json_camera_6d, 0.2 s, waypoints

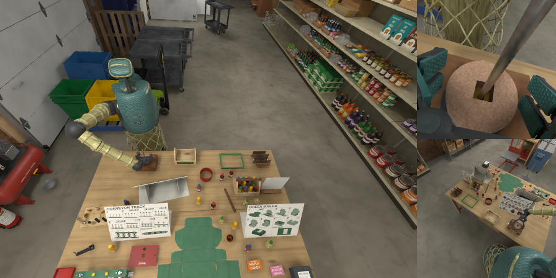R -587 162 1673, -7 -21 97, 100 1 7, 104. Base. Camera 1518, 6 -66 -75
{"arm": {"position": [-0.587, 0.162, 1.673], "rotation": [0.023, -0.977, -0.213, 0.997, 0.007, 0.074], "gripper": 0.104}, "base": [0.000, 0.000, 0.000]}

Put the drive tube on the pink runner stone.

{"arm": {"position": [-0.586, 0.147, 1.655], "rotation": [0.023, -0.977, -0.213, 0.997, 0.007, 0.074], "gripper": 0.105}, "base": [0.000, 0.000, 0.000]}
